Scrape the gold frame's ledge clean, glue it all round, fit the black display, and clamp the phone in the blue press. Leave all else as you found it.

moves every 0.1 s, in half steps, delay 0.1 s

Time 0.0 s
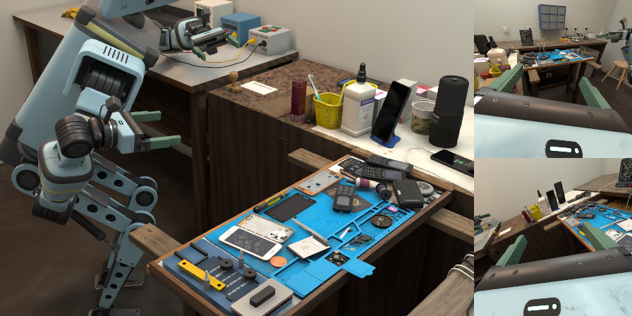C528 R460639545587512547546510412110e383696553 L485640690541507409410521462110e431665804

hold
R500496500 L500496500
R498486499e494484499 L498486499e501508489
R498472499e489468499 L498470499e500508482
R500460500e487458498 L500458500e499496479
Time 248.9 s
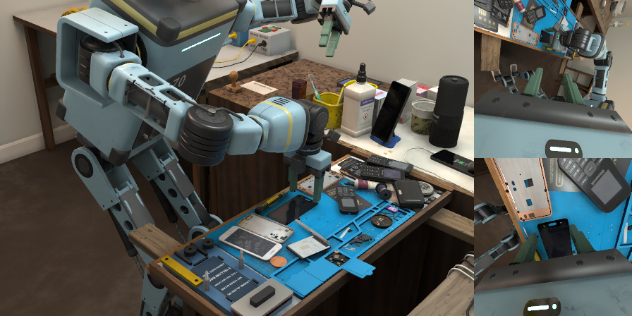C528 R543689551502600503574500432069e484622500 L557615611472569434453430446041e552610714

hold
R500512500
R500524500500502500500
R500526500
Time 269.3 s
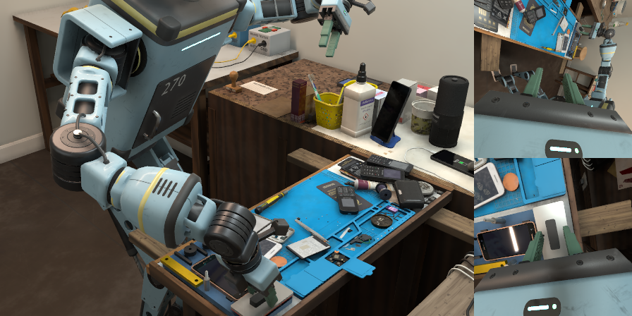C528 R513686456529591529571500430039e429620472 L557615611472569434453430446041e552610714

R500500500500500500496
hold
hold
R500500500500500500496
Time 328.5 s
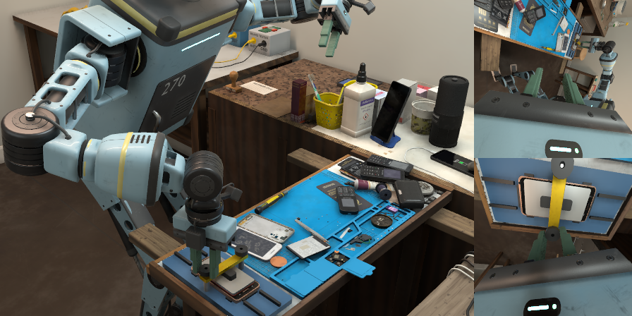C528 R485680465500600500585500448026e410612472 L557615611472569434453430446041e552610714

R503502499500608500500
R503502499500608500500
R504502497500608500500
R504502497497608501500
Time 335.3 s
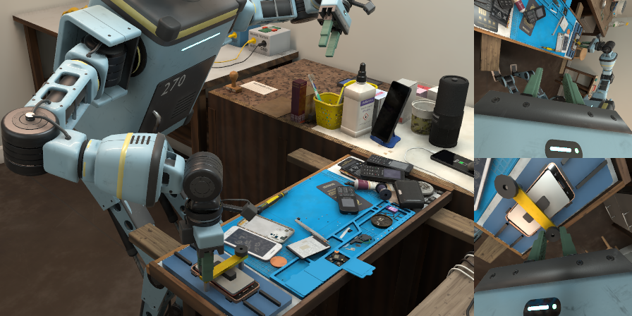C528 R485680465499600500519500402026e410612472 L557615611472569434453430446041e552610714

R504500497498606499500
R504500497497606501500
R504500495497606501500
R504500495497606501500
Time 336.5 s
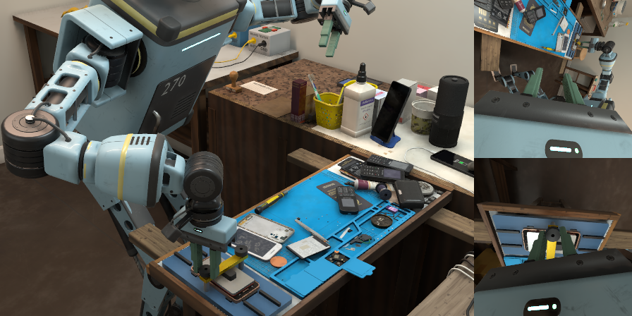C528 R485681465500600500417500555026e409613472 L557615611472569434453430446041e552610714

R500498496499606502500
R500498496499600502500
R500498496499562502500
R499498497500524500500
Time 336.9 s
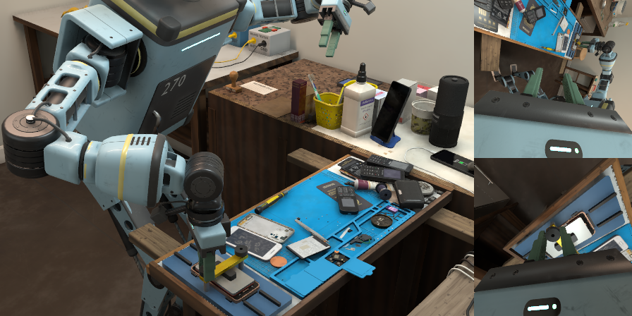C528 R485681465500600501474499597026e410613472 L557615611472569434453430446041e552610714

hold
hold
R499498497498456499510
R499498497500412500500
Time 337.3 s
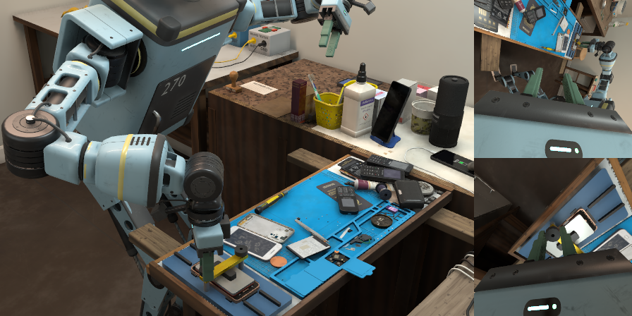C528 R485681465500600500476500597026e410613472 L557615611472569434453430446041e552610714

R499500497500394500500
R500500500500394500500e498494499
R500500500500394500500
R500500500501394498500
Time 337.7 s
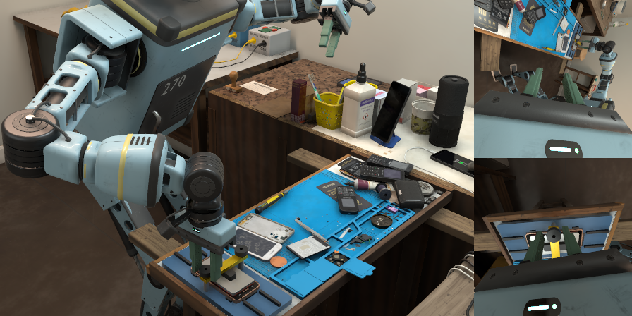C528 R485680465500600500420500561036e410613472 L557615611472569434453430446041e552610714

R500500500501394498500
R500500500500396500500
R500500500500396500500
R500500500500394500500e503494499
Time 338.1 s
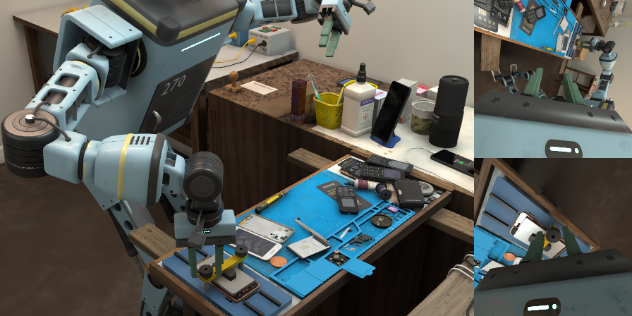C528 R485680465500600500402500478036e410613472 L557615611472569434453430446041e552610714

R500500500500394500500
R500500500501394498500
R500502500503394499500
R500500500500394500500
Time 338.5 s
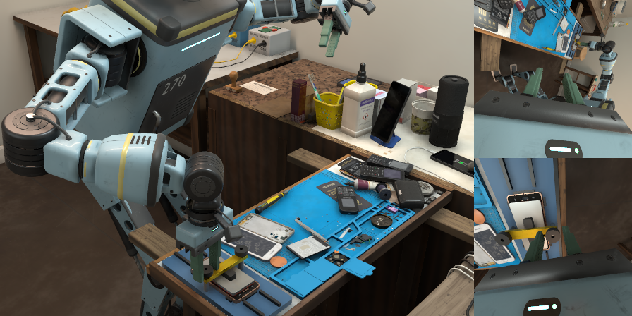C528 R485680465500600500446500416036e410612472 L557615611472569434453430446041e552610714

R500500500500394500500
R500500500500394500500e501490498
R500500500501394498500
R500498500501394498500
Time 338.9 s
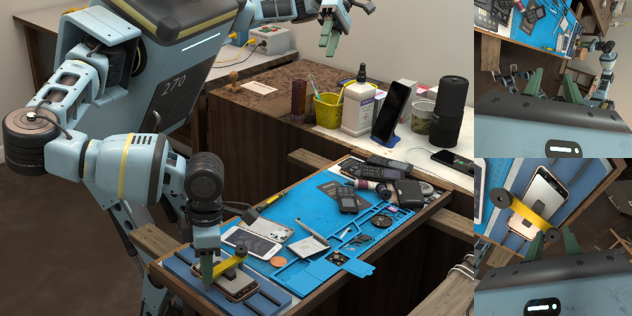C528 R485681465500600500522500402036e410612472 L557615611472569434453430446041e552610714

R500500500500394500500
R500500500500396500500
R500500500502394501500
R500500500502394501500
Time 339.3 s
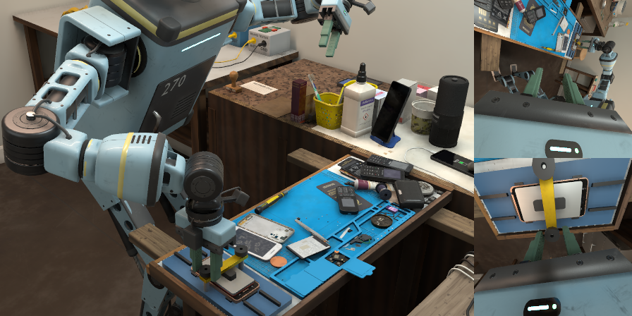C528 R485680465500600500584500446036e410611472 L557615611472569434453430446041e552610714

R500500500501396498500
R500500500501396498500
R500500500500394500500e503494499
R500500500500394500500
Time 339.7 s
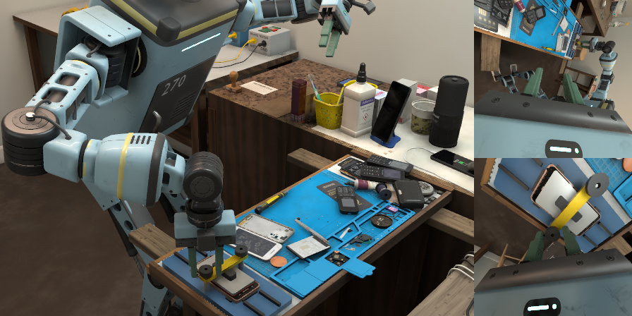C528 R485680465500600500598500521036e410612472 L557615611472569434453430446041e552610714

R500500500501394498500
R500502500501394498500
R500500500500394500500
R500498500500410500487
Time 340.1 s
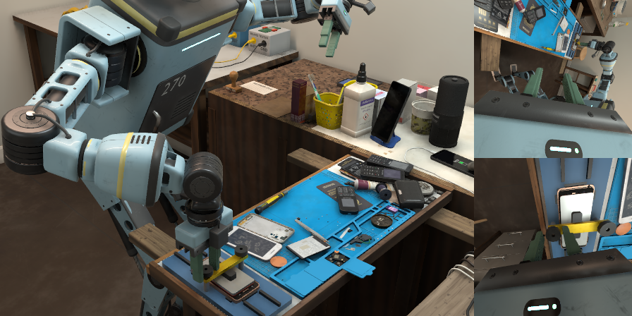C528 R485681465500600500554500584036e410611472 L557615611472569434453430446041e552610714

R500500500500480500500
R500500500500560500500e503496499
R499500497499598502500
R498500499499606502500
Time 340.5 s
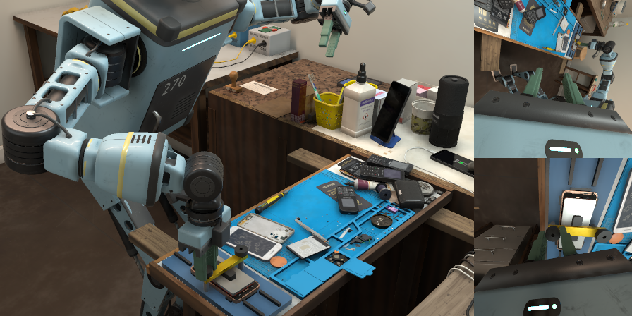C528 R485680465500600500557500582027e410611472 L557615611472569434453430446041e552610714

R500500500499606502495
R500500500499606502500
R500500500499606502500
R500500500499606502500e503496499
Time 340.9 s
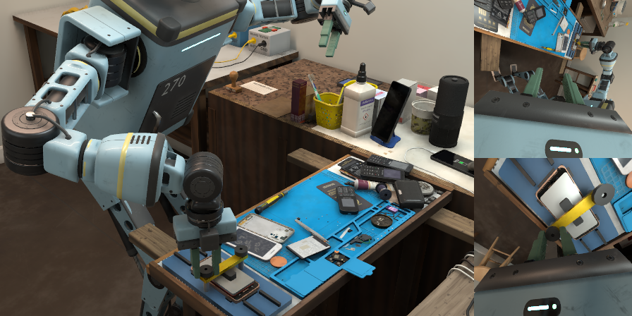C528 R485680465500600500598500518027e410611472 L557615611472569434453430446041e552610714

R500500500499606502500
R502500501499606502500
R502500501499606502500
R503500499500606500500
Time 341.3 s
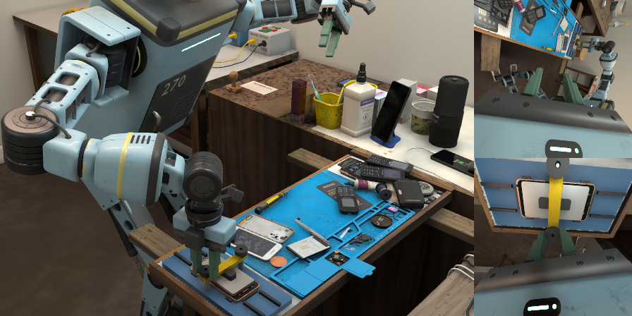C528 R485680465500600500582500443027e410611472 L557615611472569434453430446041e552610714

R503500499500604500500
R503500499500604500500
R503500499500606500500e503494499
R504500497499606502500
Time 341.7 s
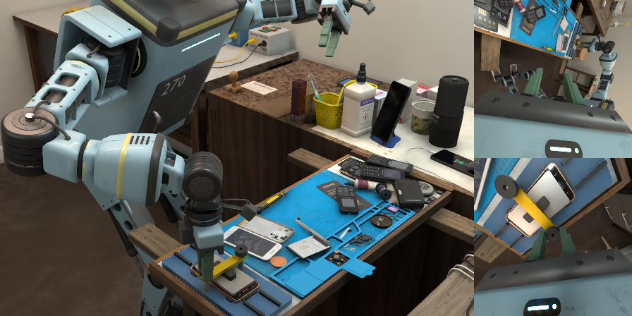C528 R485680465500600500519500402027e409612472 L557615611472569434453430446041e552610714

R504500497499606502500
R504500497498606499500
R504500497498606499500
R504500497497606501500
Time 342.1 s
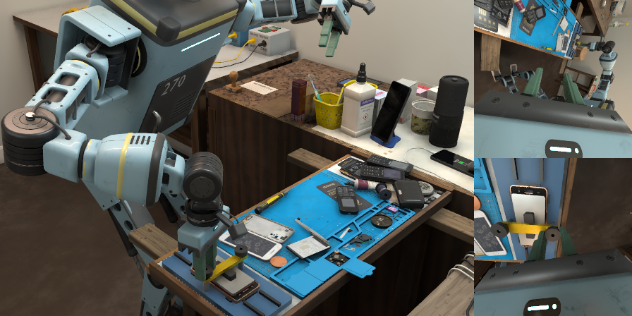C528 R485680465500600501444501417027e410612472 L557615611472569434453430446041e552610714

R504500495497606501500
R504500495497606501500
R503500495497606501500
R503500495497606501500e503496499
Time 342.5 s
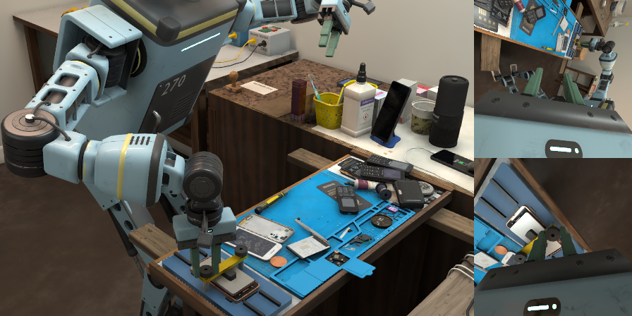C528 R485680465500600501402500481027e409613472 L557615611472569434453430446041e552610714

R502500496497606501500
R502500496499606502500
R502500496499606502500
R500500496499606502500
